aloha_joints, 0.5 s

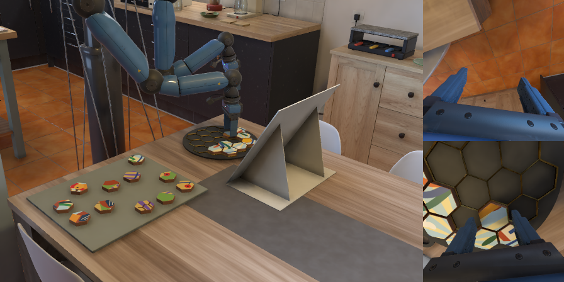R joints -44 29 68 0 -97 -7, 460 156 786, 0 1 -100, -79 62 0, 66. L joints 52 -9 132 0 -110 0, 276 466 864, 14 17 -97, -79 62 0, 94. Torso joints 640. Base. Camera 1376 -1329 1568, -51 75 -43, 82 57 3
[0.909, -0.152, 2.298, 0.001, -1.921, -0.001, 1.00, -0.772, 0.510, 1.188, 0.005, -1.689, -0.131, 0.70, 0.640, 0.000, 0.000, 0.000]

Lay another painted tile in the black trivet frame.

[0.910, -0.152, 2.298, 0.002, -1.921, -0.001, 1.00, -0.647, 0.298, 1.595, -0.001, -1.886, 0.018, 0.70, 0.640, 0.000, 0.000, 0.000]
